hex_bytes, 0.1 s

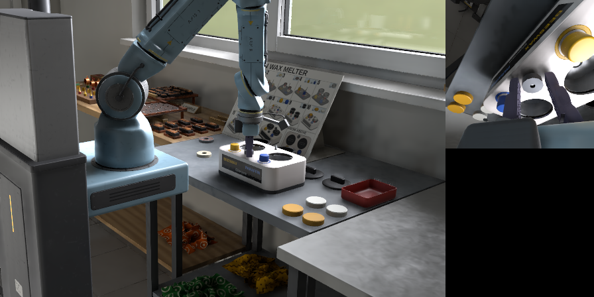R 83 461 1476, 0 100 0, -3 0 100, 34. Base. Camera 556, 1 29 96, 100 -2 0

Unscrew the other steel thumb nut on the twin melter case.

82C8038017FC7FFACC883800800800
